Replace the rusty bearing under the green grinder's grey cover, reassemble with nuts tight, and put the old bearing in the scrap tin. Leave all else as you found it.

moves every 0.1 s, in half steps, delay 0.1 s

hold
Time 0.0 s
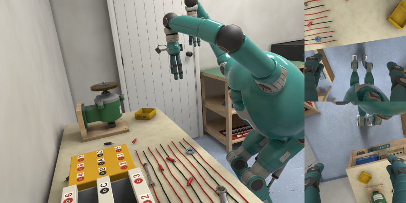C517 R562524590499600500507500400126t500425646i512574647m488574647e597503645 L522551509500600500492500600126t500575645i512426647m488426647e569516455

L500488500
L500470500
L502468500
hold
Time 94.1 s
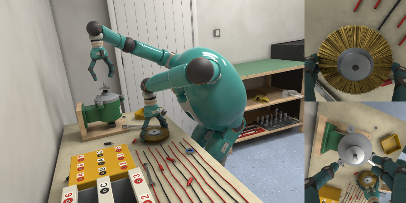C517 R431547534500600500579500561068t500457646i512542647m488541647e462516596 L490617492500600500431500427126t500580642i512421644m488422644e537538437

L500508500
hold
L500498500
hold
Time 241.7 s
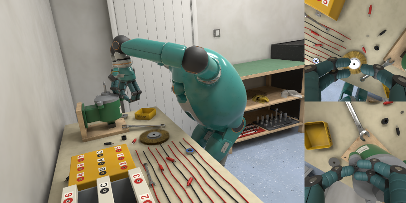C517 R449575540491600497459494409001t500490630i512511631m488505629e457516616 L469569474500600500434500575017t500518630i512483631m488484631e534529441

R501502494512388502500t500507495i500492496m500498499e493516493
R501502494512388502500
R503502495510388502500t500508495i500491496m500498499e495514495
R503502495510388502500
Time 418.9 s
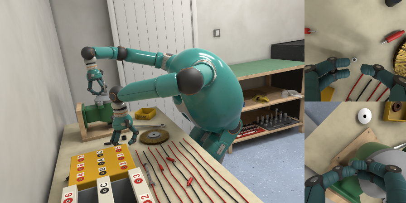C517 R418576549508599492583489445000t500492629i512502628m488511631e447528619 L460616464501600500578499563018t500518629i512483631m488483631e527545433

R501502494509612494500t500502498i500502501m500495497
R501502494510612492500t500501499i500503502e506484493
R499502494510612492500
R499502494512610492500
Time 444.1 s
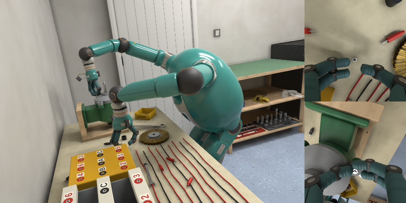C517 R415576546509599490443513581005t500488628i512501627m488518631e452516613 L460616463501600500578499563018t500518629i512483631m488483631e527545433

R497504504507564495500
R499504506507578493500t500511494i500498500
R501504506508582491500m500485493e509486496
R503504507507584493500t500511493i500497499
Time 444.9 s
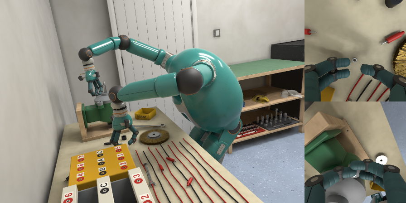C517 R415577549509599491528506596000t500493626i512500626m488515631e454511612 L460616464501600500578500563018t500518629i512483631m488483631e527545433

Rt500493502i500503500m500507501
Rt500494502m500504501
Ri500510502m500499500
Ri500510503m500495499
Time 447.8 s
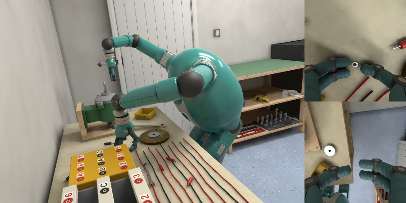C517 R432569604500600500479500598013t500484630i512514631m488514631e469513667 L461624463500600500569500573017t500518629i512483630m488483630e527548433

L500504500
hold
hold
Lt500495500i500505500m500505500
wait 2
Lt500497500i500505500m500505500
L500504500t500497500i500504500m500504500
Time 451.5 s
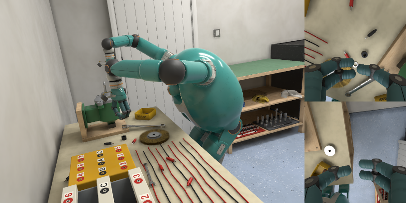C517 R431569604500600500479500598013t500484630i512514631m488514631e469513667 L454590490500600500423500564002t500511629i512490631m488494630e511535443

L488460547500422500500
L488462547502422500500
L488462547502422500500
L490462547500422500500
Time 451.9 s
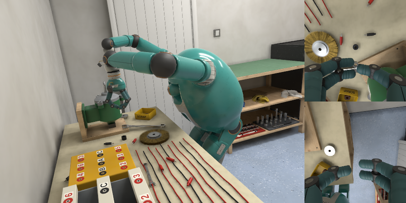C517 R431569604500600500479500598013t500484630i512514631m488514631e469513667 L452581500500600500401500511002t500511629i512490631m488494630e505529450

L490462547500422500500
L490462549500422500500
L490462549500420500500e477466540
L490464549500422500500e481464541
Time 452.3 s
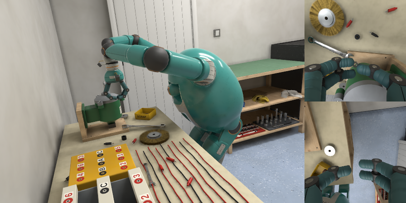C517 R432569604500600500479500598013t500484630i512514631m488514631e469513667 L450573511500600500411500454002t500511629i512490631m488494630e500523458

L489468551502422500500i500505498m500501500e479468545
L487472552502422500500e480470545
L487474554502422500500e480472547
L488480557500422500500
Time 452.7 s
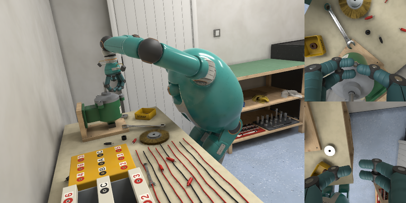C517 R431569604500600500479500598013t500484630i512514631m488514631e469513667 L447566521500600500445500416002t500511629i512490631m488494630e496518465

L488484559500422500500
L488496559500426500500
L489528551502454500500
L490556539502482500500
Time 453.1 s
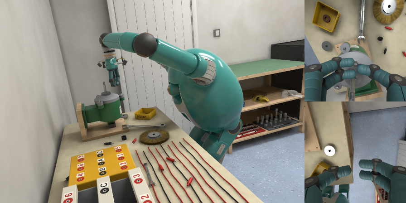C517 R432569604500600500479500598013t500484630i512514631m488514631e469513667 L444563533500600500500500400002t500512629i512490631m488495629e492513476

L494544521
L499516506500500500500
hold
hold
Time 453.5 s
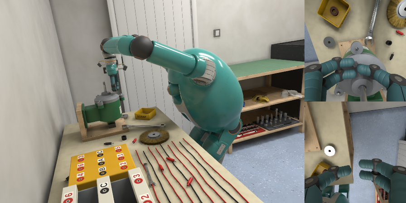C517 R431569604500600500479500598013t500484630i512514631m488514631e469513667 L443571539500600500508500400002t500512629i512490631m488495629e489516479

L516500499502500498500
L531502500
L528512502504500499500
L516522501
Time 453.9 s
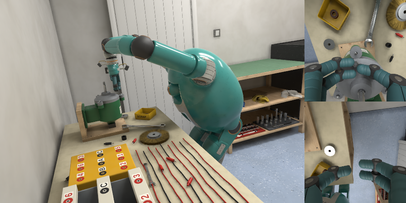C517 R431569604500600500479500598013t500484630i512514631m488514631e469513667 L447572539501600501508501400002t500512629i512490631m488495629e490516476

L506520499502500498500
hold
hold
hold
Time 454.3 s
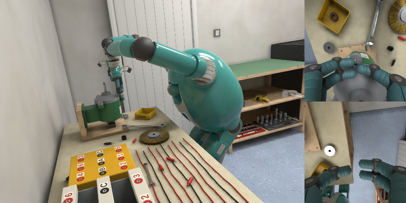C517 R432569604500600500479500598013t500484630i512514631m488514631e469513667 L449575539501600503508503400002t500512629i512490631m488495629e490517475

L500502502
hold
L500504502
hold
L500504500
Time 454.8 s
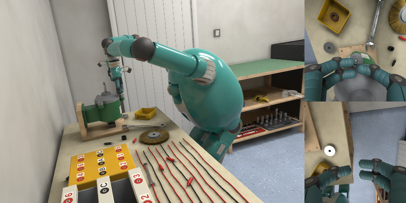C517 R431569604500600500479500598013t500484630i512514631m488514631e469513667 L449575539501600503508503400002t500512629i512490631m488495629e490517475

hold
L500504500
hold
L500502500
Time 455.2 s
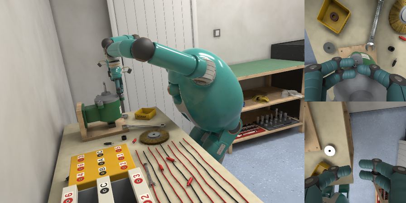C517 R431569604500600500479500598013t500484630i512514631m488514631e469513667 L449576539501600503508503400002t500512629i512490631m488495629e490518475

hold
hold
L500500502500548500500t500495498i500506497m500502499
L501500504500596500500t500494497i500506496
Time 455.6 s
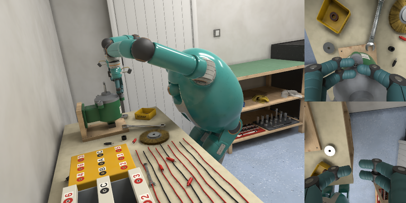C517 R432569604500600500479500598013t500484630i512514631m488514631e469513667 L449576539502600503504503400002t500512629i512490631m488495629e490518475

L501500504498614502500i500507496m500502499e491514506
L503500505497614505500
L504500503494614507500
L505502503493616507500
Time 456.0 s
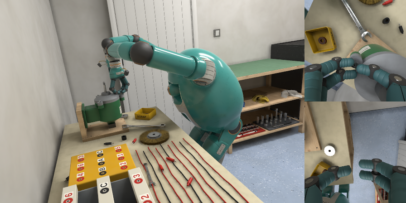C517 R432569604500600500479500598013t500484630i512514631m488514631e469513667 L449576540500600499421499439001t500511630i512490631m488497629e487522476

L505502503493616507500
L506502501491614504500
L504502499489614502500e496510499
L504502499490614498500
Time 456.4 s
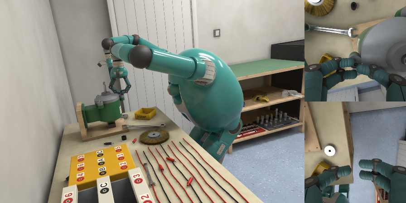C517 R432569604500600500479500598013t500484630i512514631m488514631e469513667 L450576540494600495402495520001t500511630i512490631m488497629e486525476

L505502497490614498500
L503502496490614498500
L503500495490614498500e500512492
L503500495491616496500
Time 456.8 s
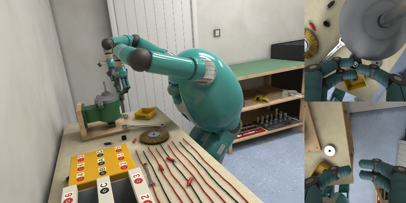C517 R432569604500600500479500598013t500484630i512514631m488514631e469513667 L451577540491599494442500581000t500511630i512490631m488497629e486527475

L501500494489616496500
L499500494490614498500e502510490
L499500494490614498500
L497500493490614498500
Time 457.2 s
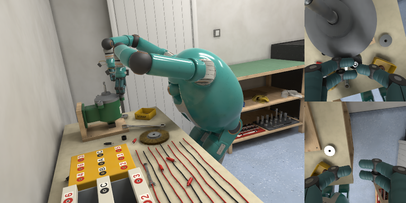C517 R432569604500600500479500598013t500484630i512514631m488514631e469513667 L451576539489599496534508594000t500511629i512490631m488497629e486530473

L497500493490614498500
L495500493490614498500
L495500495488614498500
L493500496488614498500e499510496
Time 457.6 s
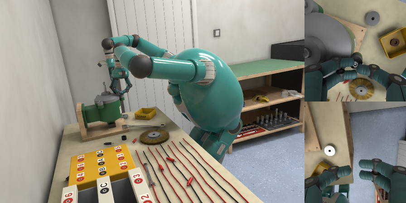C517 R432569604500600500479500598013t500484630i512514631m488514631e469513667 L451576538488599498589511545000t500511629i512490631m488497629e486533471

L493500496490614498500e501506496
L492500498490614498500
L494500499490614498500
L494502501490606498500t500496498i500506496
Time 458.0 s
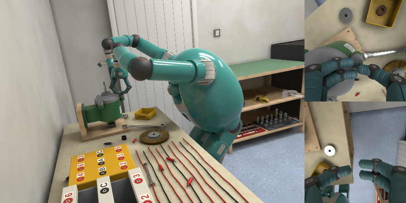C517 R432569604500600500479500598013t500484630i512514631m488514631e469513667 L450576538489599500592510461000t500511629i512490631m488497629e485535471

L496502501494568499500t500499500i500502499
Lt500501500i500499500m500499500
Lt500503500i500498500m500498500
Lt500504500i500496500m500496500
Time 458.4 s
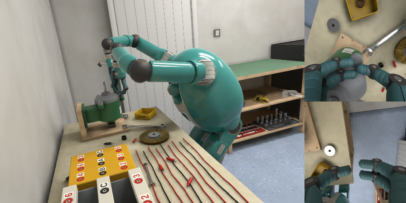C517 R432569604500600500479500598013t500484630i512514631m488514631e469513667 L449576538491600501569507428001t500511630i512490631m488496629e485537471

L500500500t500505500i500495500m500495500
Lt500503500i500497500m500492501
Lm500493502
Lm500494502
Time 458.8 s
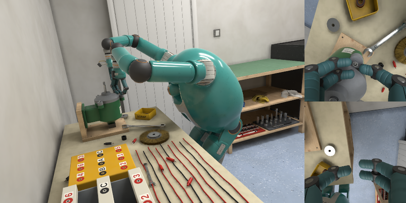C517 R432569604500600500479500598013t500484630i512514631m488514631e469513667 L449577538491600501569507428011t500516630i512485631m488489629e485538471

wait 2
Li500500499m500498501
Lm500498501
hold
Lm500498501
L500500500500492500500m500498501
L500498498500452498500e501484504
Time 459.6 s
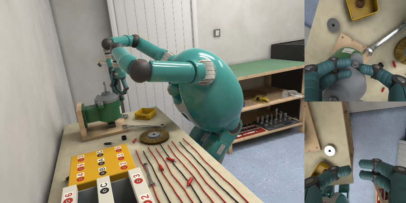C517 R432569604500600500479500598013t500484630i512514631m488514631e469513667 L449576538491600501569508428013t500516630i512485630m488486630e485537471

Re500500500 L505498495500410498500m500498501e509460504
L505498495504390499500
L506498499510384502500e508474500
L506500501511384504500m500501500
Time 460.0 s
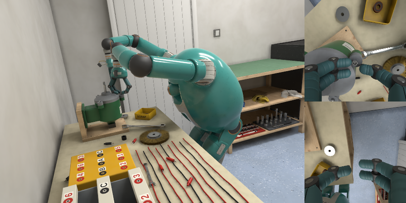C517 R432569604500600500479500598013t500484630i512514631m488514631e469513667 L450576537492600497599508487014t500516630i512485630m488484631e486531472

L506500501511384504500
L505500503512384502500
L505500505510386502500e505480503
L503502507510386502500
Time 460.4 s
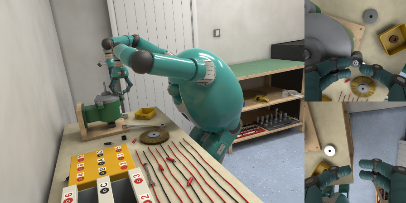C517 R432569604500600500479500598013t500484630i512514631m488514631e469513667 L451576538491600498573508567013t500516630i512485630m488485631e487527472

L503500507511384504500
L501500506512384502500
L499500506512384502500e505480505
L499502506512386502500
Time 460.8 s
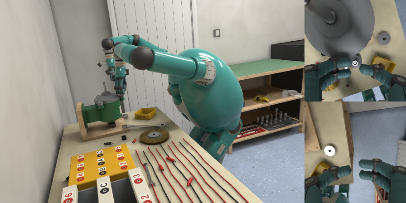C517 R432569604500600500479500598013t500484630i512514631m488514631e469513667 L451576539491600497507503600013t500516630i512485630m488485631e488525473

L497500505511386504500
L497500504510384502500
L495500503512384502500
L495500503511386504500
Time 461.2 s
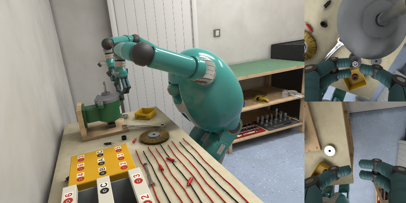C517 R431569604500600500479500598013t500484630i512514631m488514631e469513667 L451576540491600497422494562013t500516630i512485630m488485631e489521474

L494500501511384504500
L494500501512384502500
L494500499512384502500
L495502497512386502500
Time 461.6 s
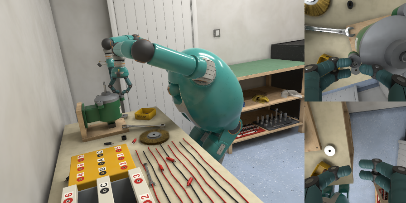C517 R432569604500600500479500598013t500484630i512514631m488514631e469513667 L450576540490599497401490491013t500516630i512485630m488485631e489518475

L497502495512386502500
L497502495511384504500e509480504
L497504495509392504500t500496500i500504500m500505500
L498502498506432501500t500495500i500505500
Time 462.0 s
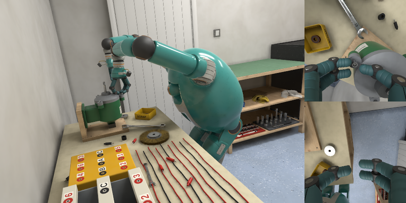C517 R431569604500600500479500598013t500484630i512514631m488514631e469513667 L448577539490599497443492418013t500516630i512485630m488485631e491515476

Lm500505500
L500500500502496500500t500496500i500505500m500506500
Lt500496500i500499500m500505500
Lt500501500i500501500m500501500
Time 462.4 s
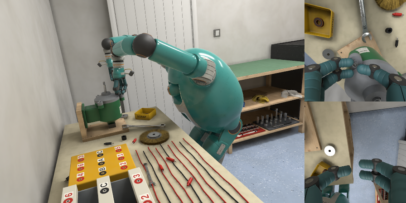C517 R432569604500600500479500598013t500484630i512514631m488514631e469513667 L448577539490599497471494405004t500511630i512489631m488491631e492514476

Lt500497497i500504498m500502498
Lt500494495i500508496m500504496
L500500500498508500500t500495496i500507497m500504497
L502500502494546499500t500494497i500507497m500504498
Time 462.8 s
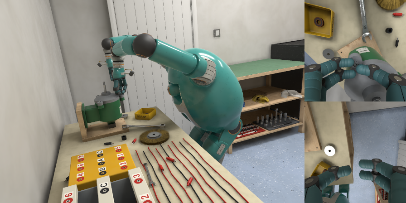C517 R432569604500600500479500598013t500484630i512514631m488514631e469513667 L448577539490599497468494405000t500510629i512490630m488496628e492514476

L501500504490588498500
L503502505490608498500t500495498i500505498m500501501e494512499
L503502505489610496500t500494497i500506497m500501500
L505502505489612496500t500493496i500507496
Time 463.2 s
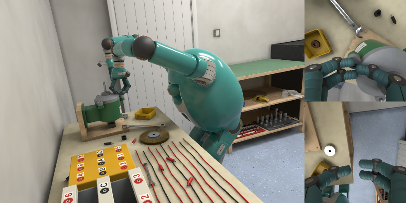C517 R432569604500600500479500598013t500484630i512514631m488514631e469513667 L449577540490599497414490451000t500510629i512491630m488498628e490517475

L505502505488612498500t500492495i500508496m500503498
L507502504488612498500t500491494i500509495
L508502502488610498500t500490493i500510494m500504497
L508502500489610496500i500511494e497512495
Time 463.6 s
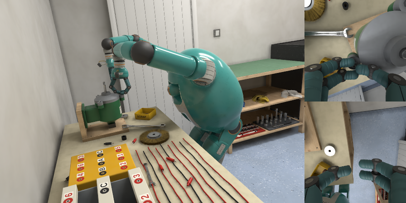C517 R431569604500600500479500598013t500484630i512514631m488514631e469513667 L449577540489599497403490522000t500509629i512491631m488499627e489520475

L509502498487612495500t500489493i500512493m500504498
L509502496486612497500
L509502496488610498500
L507502493489610496500
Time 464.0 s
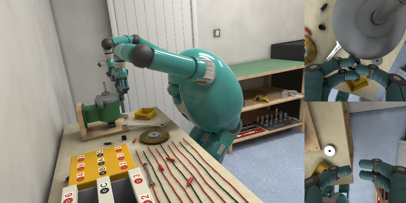C517 R431569604500600500479500598013t500484630i512514631m488514631e469513667 L451577540489599497460498592000t500509629i512491631m488500627e488524473

L506502491487612495500e499510494
L504502491486610497500
L502500488488610498500
L500500488488610498500
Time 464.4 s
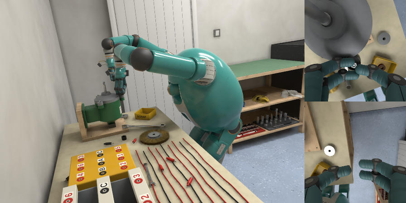C517 R431569604500600500479500598013t500484630i512514631m488514631e469513667 L451577539490599498541506591000t500509629i512491631m488500627e487527472

L499500487486610497500
L496500489486610497500
L494502489488610498500t500489494i500514491m500504498e498510498
R500500498 L494502491488610498500e501506494
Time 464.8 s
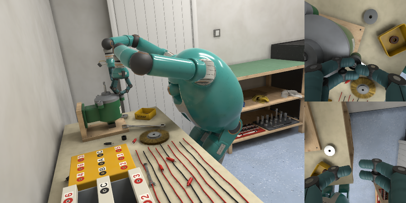C517 R432569604500600500479500598013t500484630i512514631m488514631e469513667 L451577538490599498595510531000t500509629i512491632m488500627e486531472

L491500492486610497500
L491500494486610497500
L489500494488610498500
L491500496488610498500
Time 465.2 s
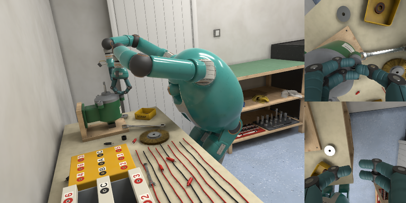C517 R432569604500600500479500598013t500484630i512514631m488514631e469513667 L450577538490599497586507450000t500509629i512491632m488501628e485533472

L490500498488602498500t500491495i500511493m500503498
L492500498494564499500t500497498i500504498m500501499
L492500498498524500500t500501500i500499500m500499500
Lt500503500i500498500m500498500
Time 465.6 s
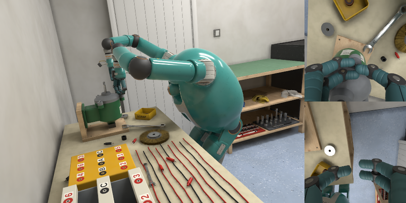C517 R432569604500600500479500598013t500484630i512514631m488514631e469513667 L449577538490599497551503414000t500509629i512491632m488500628e485535473

Lt500504500i500496500m500496500
L496502497t500505500i500495500m500495500
Lt500505500i500494500m500489502
Lt500503500i500495499m500489502
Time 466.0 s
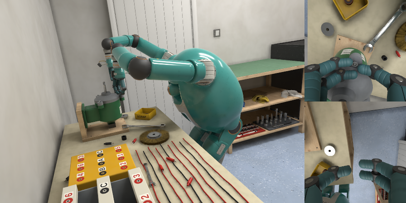C517 R432569604500600500479500598013t500484630i512514631m488514631e469513667 L449577538490599497551503414005t500513629i512487631m488496628e485535473

hold
Li500500499m500493502
Li500502500m500494502
Lm500494503
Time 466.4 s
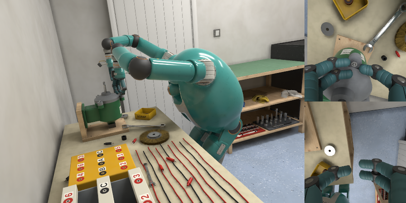C517 R432569604500600500479500598013t500484630i512514631m488514631e469513667 L449577538490599497552503414013t500516629i512484631m488488629e485535473

hold
Lm500495503
hold
L498502500500492500500
L500500498506452501500m500495503e503492496
L503500496510412502500
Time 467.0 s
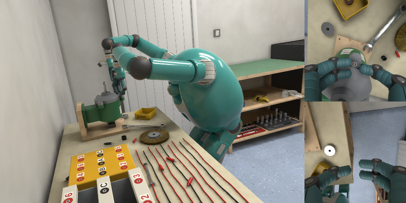C517 R432569604500600500479500598013t500484630i512514631m488514631e469513667 L449577538489599497557504418013t500516629i512485631m488485630e485534472

L503500496512392502500m500497503
L505502497512388502500e507484497
L505502497512386500500m500499502
L504502499512386500500
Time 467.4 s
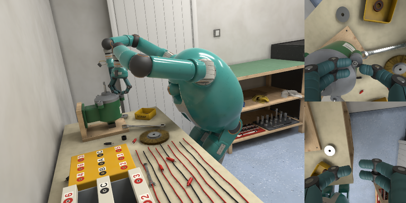C517 R432569604500600500479500598013t500484630i512514631m488514631e469513667 L450576538489599497596510473014t500516629i512485631m488483632e486532472

L504502501514388503500m500500501
L505502503513388505500m500502499
L505500505512388502500m500503498e506480501
L505500505512388502500
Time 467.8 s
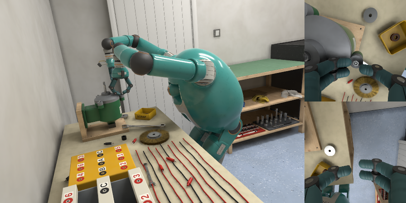C517 R432569604500600500479500598013t500484630i512514631m488514631e469513667 L451577538489599497577510563014t500516629i512485631m488483632e487528472

L503500505512388502500
L501502506514388503500
L498500508513388505500
L499500506511388504500
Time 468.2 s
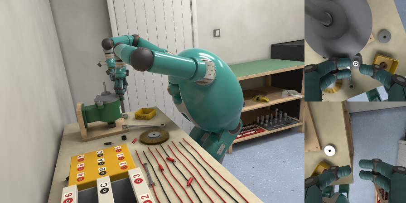C517 R432569604500600500479500598013t500484630i512514631m488514631e469513667 L451577539490599497515504599013t500516629i512485631m488485631e488526472

L499500506512388502500e505480507
L497500505514388503500
L495500503512388502500
L495500503512390502500
